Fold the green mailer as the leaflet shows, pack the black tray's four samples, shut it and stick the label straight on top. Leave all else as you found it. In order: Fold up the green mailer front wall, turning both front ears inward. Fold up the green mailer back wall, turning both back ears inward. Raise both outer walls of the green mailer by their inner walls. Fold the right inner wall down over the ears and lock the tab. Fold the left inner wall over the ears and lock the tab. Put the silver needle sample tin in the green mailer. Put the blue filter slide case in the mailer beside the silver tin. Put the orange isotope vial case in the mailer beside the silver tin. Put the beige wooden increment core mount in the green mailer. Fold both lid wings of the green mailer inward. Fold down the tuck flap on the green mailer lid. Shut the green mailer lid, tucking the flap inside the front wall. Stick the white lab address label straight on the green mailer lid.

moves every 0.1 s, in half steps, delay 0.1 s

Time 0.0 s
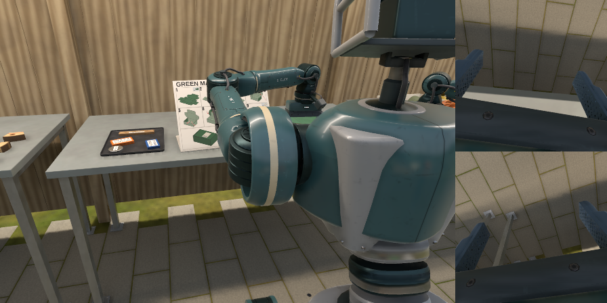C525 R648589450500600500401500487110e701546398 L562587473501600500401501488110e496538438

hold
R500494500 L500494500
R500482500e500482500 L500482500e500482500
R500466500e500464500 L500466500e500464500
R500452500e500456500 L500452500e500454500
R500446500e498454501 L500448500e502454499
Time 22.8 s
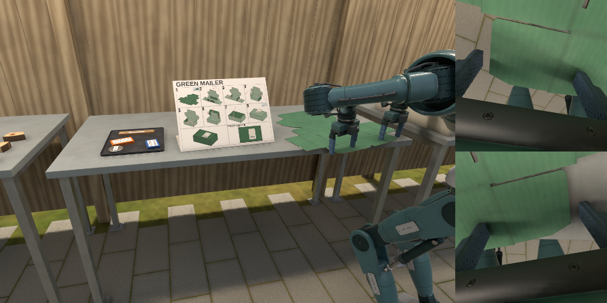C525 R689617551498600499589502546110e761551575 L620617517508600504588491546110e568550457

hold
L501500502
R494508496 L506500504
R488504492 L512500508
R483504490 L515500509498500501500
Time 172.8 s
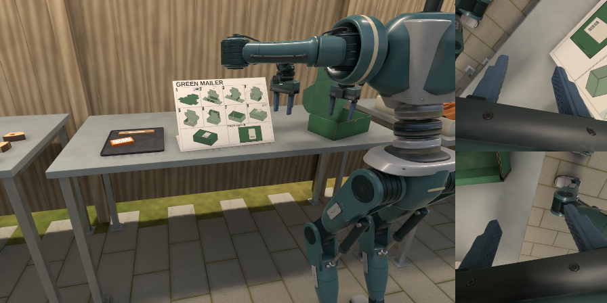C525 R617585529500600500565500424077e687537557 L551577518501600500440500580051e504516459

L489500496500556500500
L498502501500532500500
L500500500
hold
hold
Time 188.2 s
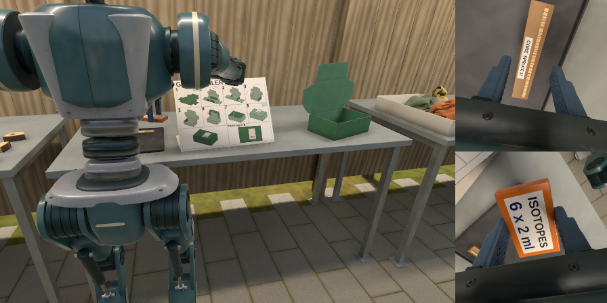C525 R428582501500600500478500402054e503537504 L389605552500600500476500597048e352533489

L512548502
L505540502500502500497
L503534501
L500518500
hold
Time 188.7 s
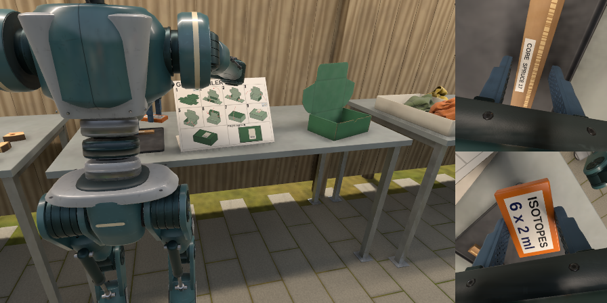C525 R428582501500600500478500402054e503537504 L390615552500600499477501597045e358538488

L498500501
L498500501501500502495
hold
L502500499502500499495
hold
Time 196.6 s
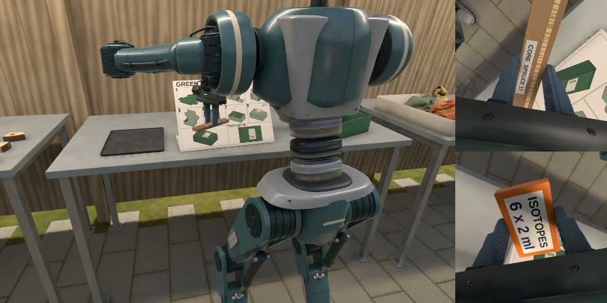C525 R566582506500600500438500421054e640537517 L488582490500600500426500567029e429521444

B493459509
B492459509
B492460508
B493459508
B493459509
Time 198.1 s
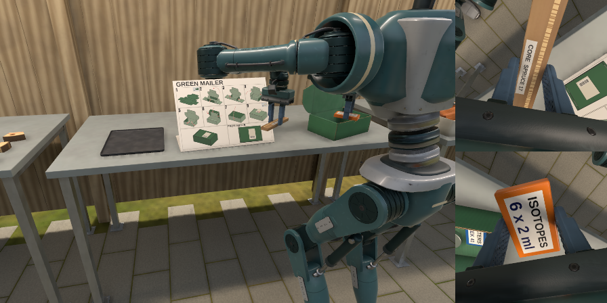C525 R624582520500600500446500416054e696537538 L547582497500600500420500560029e493521445

B494463508
R500500500 B493464508
B493465507
B494466507
B494466507
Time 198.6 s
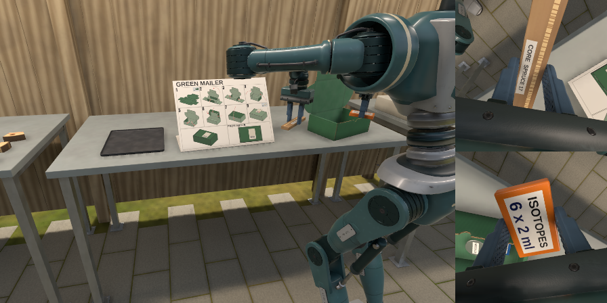C525 R641582525500600500448500414054e713537546 L565581500500600500418500557029e512521447

B494467507
B494468507
B495468506
B495469506
L501500502 B495471506
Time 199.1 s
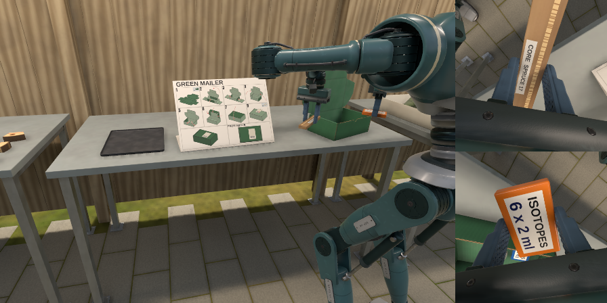C525 R656582530500600500451500413054e728537553 L581582503500600500417500555029e529521449

B494472506
B495472506
B495473506
B495474505
B495476505
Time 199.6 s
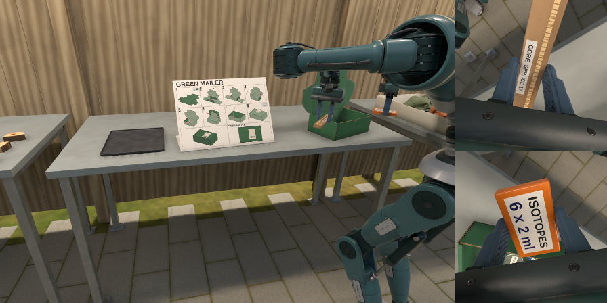C525 R669582535500600500453500412054e740537559 L594582506500600500415500553029e544521451

B496477505
B496478505
B496479504
B497479504
B497481504
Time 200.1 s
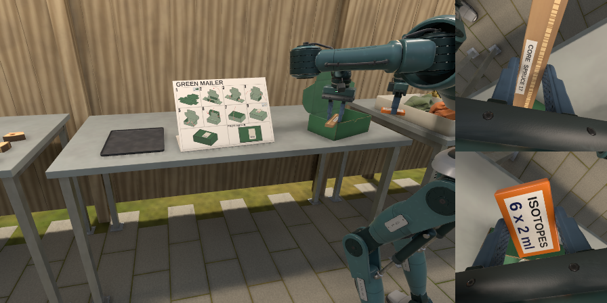C525 R679582539500600500454500411054e750537564 L605582509500600500415500552029e556521453

B497482504
B497484503
B497484503
B497486503
B497487503
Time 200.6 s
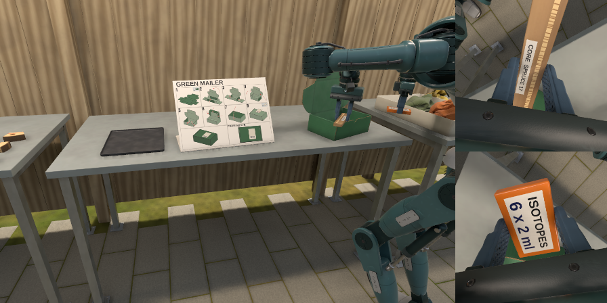C525 R687582542500600500455500411054e757537568 L613582511500600500414500551029e564521454

B498489503
B498490502
B499491502
B499492502
B499493501
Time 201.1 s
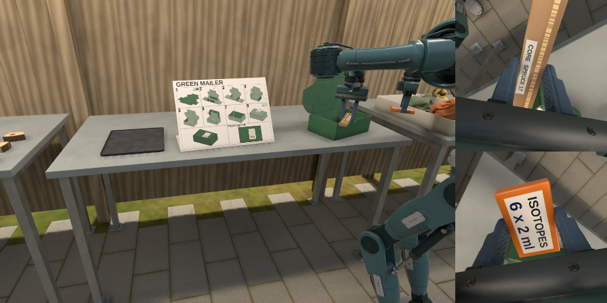C525 R691582544500600500456500410054e761537571 L618582513500600500413500550029e569521455

B499495501
B499496501
hold
hold
hold
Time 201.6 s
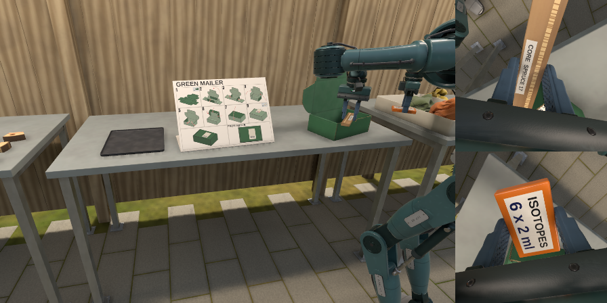C525 R692582544500600500456500410054e762537572 L619582513500600500413500550029e571521455

R457508536500516500500 L477500543500516500500
R416514573500534500500 L453500588500532500500
R401518589500540500500 L444502607500536500500
R401518589501540502500 L449502598503534501500
R404516585501540502500 L471498558503522501500
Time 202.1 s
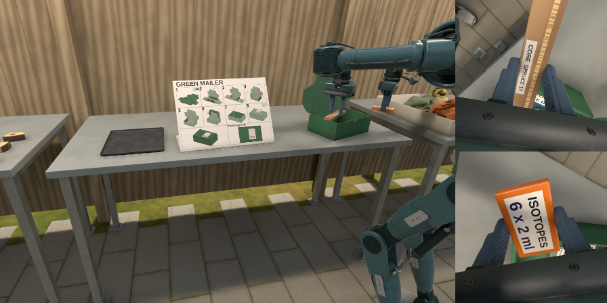C525 R673585562500600500434500425054e747539573 L609582533500600499428501570029e574522467

R404518585501540502500
R414530574503536501500
R436546558503528501500e436504488
R463570536501516502500 L500500500
R485584515
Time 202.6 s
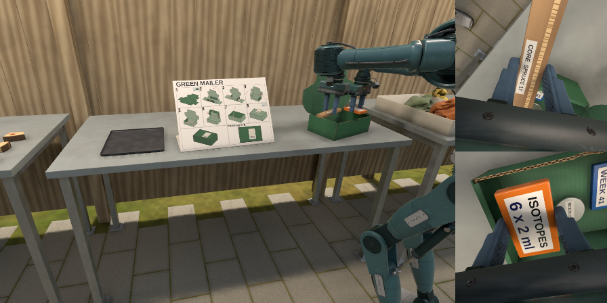C525 R653596579500600499415500447054e728542570 L607582536500600500431500572029e575521468

R496574502
R502550499
R502538499
R500534500
R500536500
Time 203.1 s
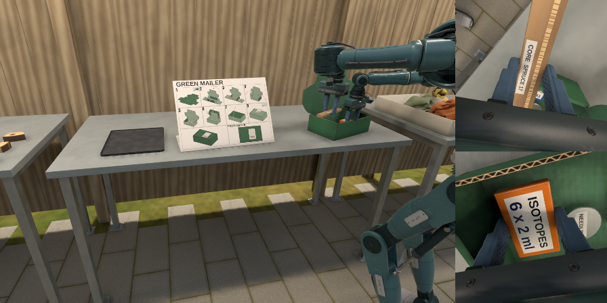C525 R653611579500600500415500447054e727548567 L607582536500600500431500572029e575521468

R500538500
R502526499
hold
R500502500
hold
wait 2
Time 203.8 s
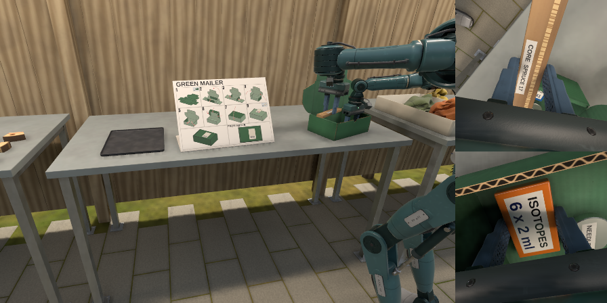C525 R653616579500600500415500447054e726550566 L608582536500600500431500572029e575521468

hold
L501500502
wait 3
R500502500500500500510
R500502500500500500509
hold
hold
R500472500 L502500499
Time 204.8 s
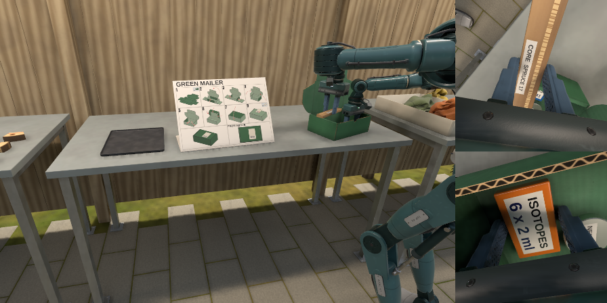C525 R653617579500600500415500447063e726550566 L608582536500600500431500572029e575522468

R500420500e509464520
R501388502e512450528 L517504519500504500500
R508390503500496500500 L544510557500508500500e530504565
R524412509500478500495 L564514583500512500500e549502592
R545442518500452500500 L572514591501514502500
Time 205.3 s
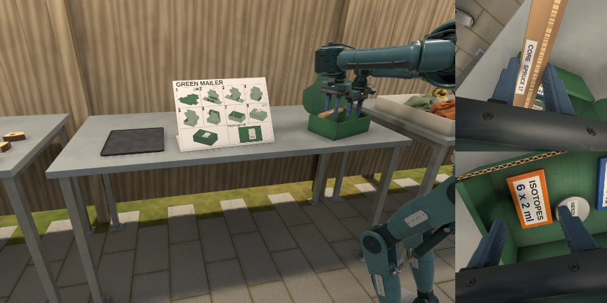C525 R654594580500600500417500444063e731539572 L614583544500600500434501575029e581522480

R559462520500434500494 L574516590501514502500
R564474522499428498500 L571516589503514501500
R566478526499428498496 L564518583502514499500
R568478525502426499500 L559526577502514499500
R568478525502426499495 L547544558502510499500
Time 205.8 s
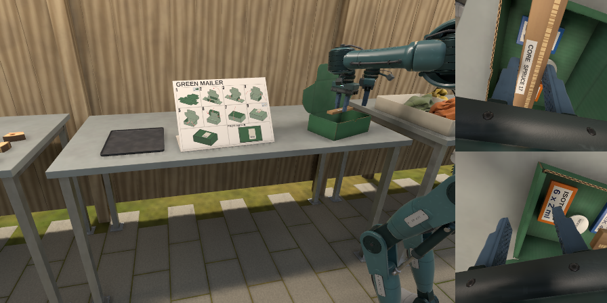C525 R669585585500600500459500409050e744535575 L632587565500600499443500582029e598525499

R568478525500426500500 L527566532e548526525
R551484517499444498500 L507578512
R523492508499474498500 L499576503
L497566499
L500552500
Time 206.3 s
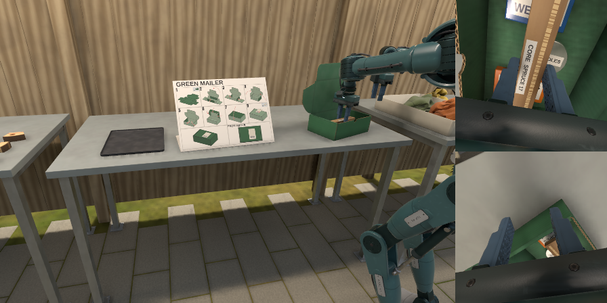C525 R683580590500600500512500401045e757530574 L639606574500600500447500585029e612535505

L500536500
L500516500
hold
hold
hold
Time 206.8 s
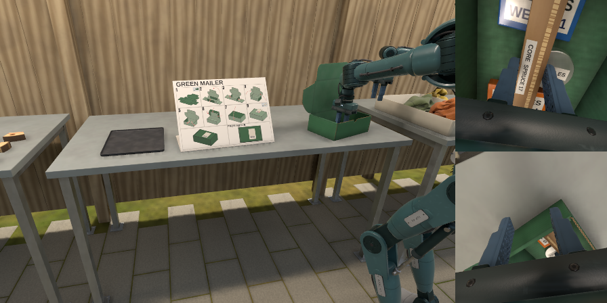C525 R683580590500600500512500401045e757530574 L639612574500600500447500585029e614537505

hold
L500500500
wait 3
L500500500500500500510
L500500500500500500509
hold
hold
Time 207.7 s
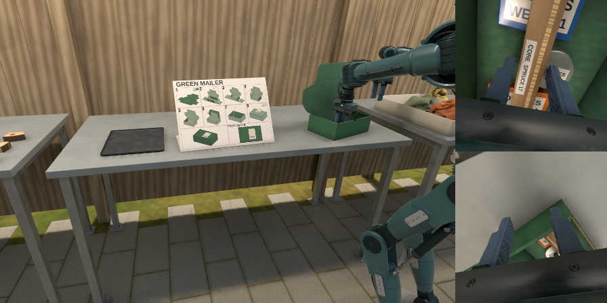C525 R683580590500600500512499401045e757530574 L639612574500600500447500585038e614537505

L500484500
L498446501
L498414501
L498400501
R497496512499496507500 L485408491
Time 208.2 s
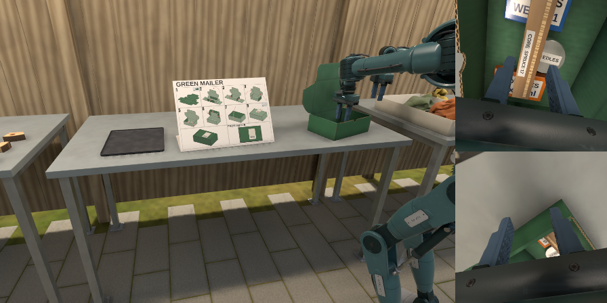C525 R683580590500600500512499401045e757530574 L638596574500600500447500585038e609530505

R485486541490486528500 L452438471e444462472
R476478565482476545497 L425462454
R472474571480474550500 L414472448
R472472571482474549497 L416472447
R474472570482474549500 L417470449
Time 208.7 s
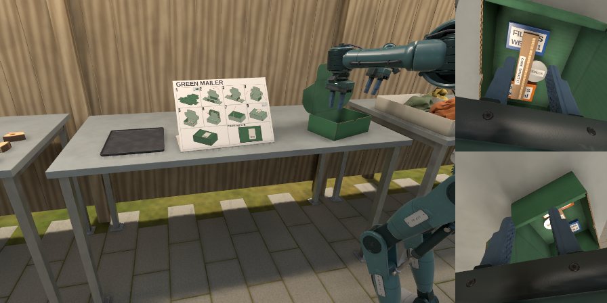C525 R678575604469594483530493405041e760531574 L622584564500600501447499585038e595524496

R474472566483476547500 L423474453498500501500
R481480552487482536500 L440480463e465484454
R486484539492486527500 L457486471e475484467
R491486534492488523500 L460486474
R491488530492490521500 L457486475
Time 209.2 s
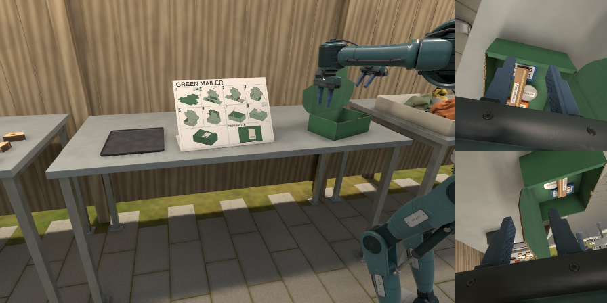C525 R672569619442572462550495414041e743531575 L604578552500600500447500585038e581520481

R494492516497494512500 L442480473501500497500
L433478477504500489500
R501500502500500500500 L444478507517500469500
L455482537529498451500
L460484552534498442500
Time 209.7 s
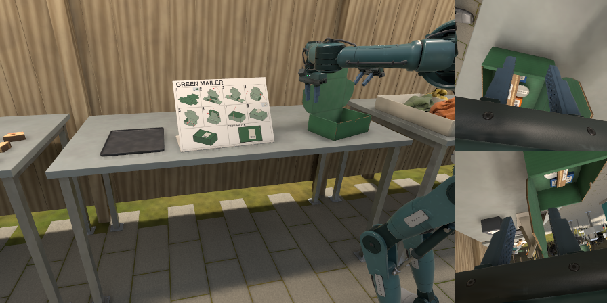C525 R671568622439568459553497415041e736529575 L589572552522597512447501585038e576521470

R502500499 L463482555534498442500
R502500499 L468482551531498450500
L472484545527498458500
L475486537523498464500
L486494519514500481500
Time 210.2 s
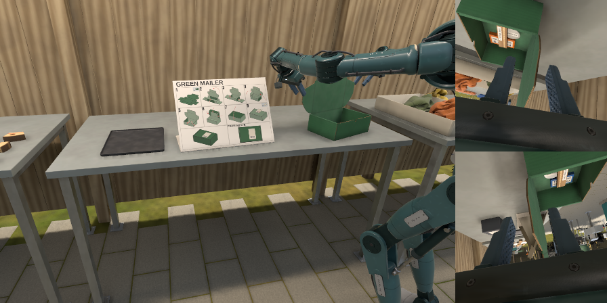C525 R671568621439568459553497415041e737529576 L580567565562570536447503585038e582528479

hold
hold
L497500499498498501500
hold
hold
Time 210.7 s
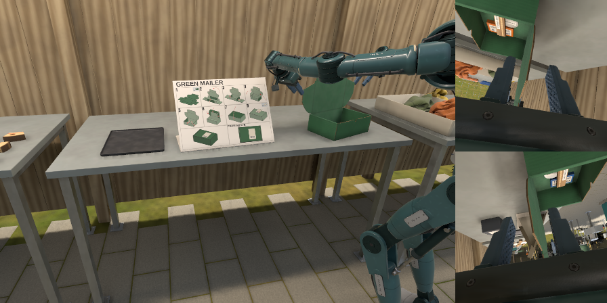C525 R671568621439568459553497415041e736529576 L580567566563568537447503585038e582529480

R480520489500496500495 L519520509500498500500e500506496
R458540479500494500489 L536540517500496500493
R455546476500494500500 L539546520
R464540478500496500493 L535540520500498500489
R472534480 L532532519
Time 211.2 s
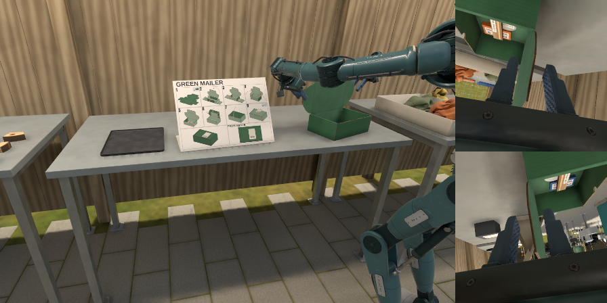C525 R663576617441568456557496418024e729532574 L587576570562568538445503584024e584533480

R472530481500500500476 L527530517500500500476
R484518489 L516518511
R494506496
hold
R500500500502502499500 L502500499500498500500
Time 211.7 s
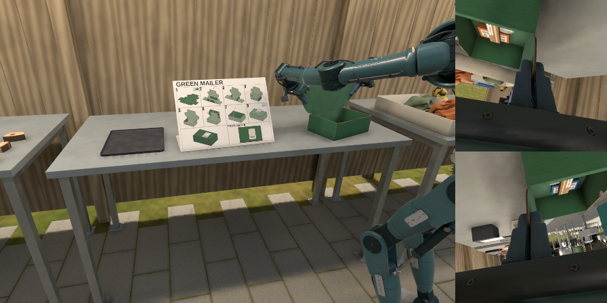C525 R659580614441568457556496418002e728535573 L591580572562568538445503584002e586535482

R503500497502512499500 L504500498500490500500
R505498491502524499500 L507500495500480500500
R506498489502528499500e589528499 L509500492500476500500
R503498488502530499500 L509500492500474500500e473500448
R504498483502540499500 L510502489498466501500
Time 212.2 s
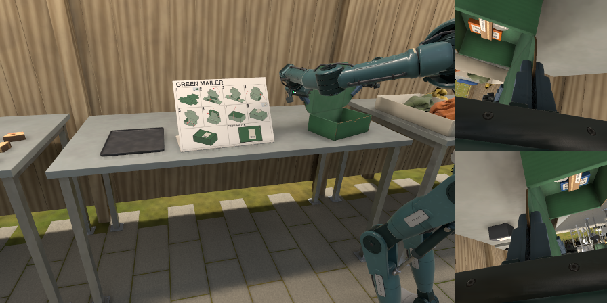C525 R660581612435569469541497409002e743540573 L592580571555568548433503574002e581537473

R504498479502550499500 L516502487499456503500
R503498477502554499500 L520502487499448503500
R500496476502554499500 L520502487498446501500
R499498477502552499500 L522502490498448501500e488486468
R497498477500550500500 L523502492496450502500e500512485
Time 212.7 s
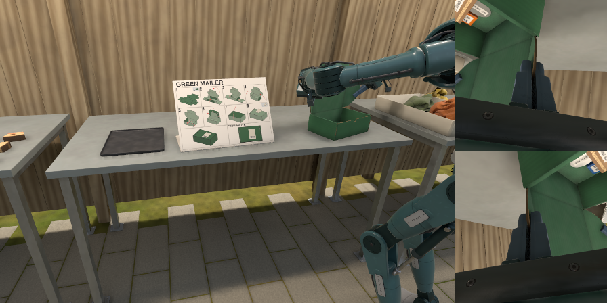C525 R661581606428569508488499401002e768543568 L597580567524568569405501532002e574534455

R494500476500552500500 L524504496496448502500e510536498
R490498476500552500500 L523504499498448501500e516540513
R486498478500552500500 L522504501498446501500
R484500479500554500500 L524504505497446499500
R483502481500554500500 L523502508498444501500
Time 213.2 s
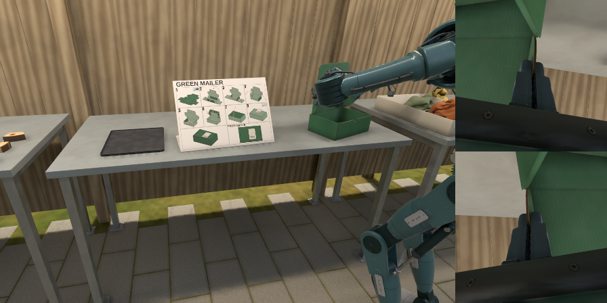C525 R659580600442569544440500420002e766548566 L603579567486568572402500481002e578544459

R482500484500554500500 L521502508498446501500
R480500485500554500500 L520502511500446500500
R480502485501552502500 L519504509501448502500
R489508485510534509500 L516508502509466507500e535520540
R503514486522510515500 L512514493521488513500e511520495
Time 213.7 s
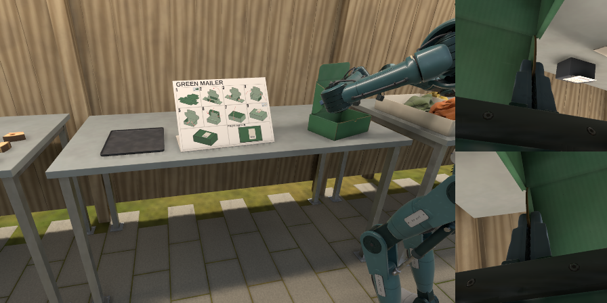C525 R655581596466565568410499456002e748559563 L609580568454565561421501439002e590552475

R508516483527500517500 L509518485527498517500e503526477
R509516485529500516500e529522481 L509520485527500517500e505528476
R507518486529500516500e524520479 L508520488528500519500e509528476
R508520488529500516500 L508522488528500519500e513528479
R506520489527500517500 L507522491526500519500e514526483
